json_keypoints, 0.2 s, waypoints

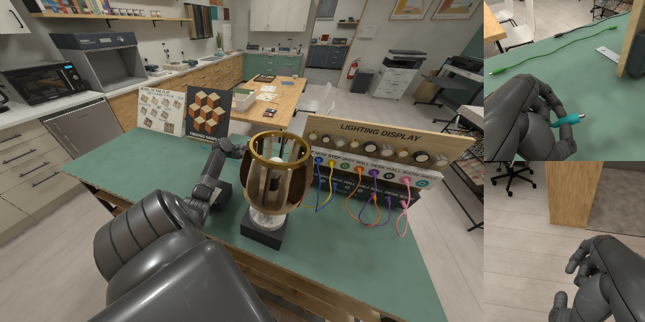R 563 -397 127, 42 31 -85, 33 -93 -17, 15, tips 17 26 106, 17 68 108, 6 43 74, -10 40 66, -22 39 60. L 471 503 52, 19 -50 -85, -96 -27 -6, 1, tips 18 -35 106, 18 -56 108, 6 -45 62, -10 -42 55, -22 -41 50. Base. Head 52 40. Camera 45 68 614, 47 60 -65, 79 -61 0
{"right": {"points": [512.6, -434.4, 229.1, 557.7, -380.9, 130.0, 569.2, -413.0, 124.0], "thumb": [17.3, 26.1, 106.2], "index": [17.1, 68.1, 107.5], "middle": [6.3, 43.5, 74.3], "ring": [-9.7, 40.4, 66.2], "little": [-21.5, 38.8, 59.6]}, "left": {"points": [448.0, 562.1, 153.3, 461.4, 499.8, 51.1, 481.4, 505.5, 52.4], "thumb": [18.1, -35.0, 106.1], "index": [18.4, -56.5, 107.9], "middle": [6.3, -45.2, 61.5], "ring": [-10.0, -42.0, 55.3], "little": [-21.9, -41.5, 50.1]}, "base": [0.0, 0.0, 0.000], "head": [0.911, 0.701]}

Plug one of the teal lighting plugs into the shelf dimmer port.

{"right": {"points": [512.5, -434.5, 228.9, 557.6, -380.7, 130.0, 569.3, -413.2, 123.9], "index": [17.1, 68.0, 107.5], "middle": [6.3, 43.4, 73.8], "ring": [-9.7, 40.5, 66.2], "little": [-21.4, 38.7, 59.7]}, "left": {"points": [434.0, 561.9, 199.6, 452.9, 497.6, 99.5, 472.6, 503.1, 101.8], "thumb": [19.2, -47.1, 99.5], "index": [21.5, -44.1, 100.5], "middle": [6.3, -45.0, 61.6], "ring": [-10.2, -43.0, 55.0], "little": [-21.3, -41.0, 50.7]}, "base": [0.1, 0.0, 0.000], "head": [0.909, 0.701]}
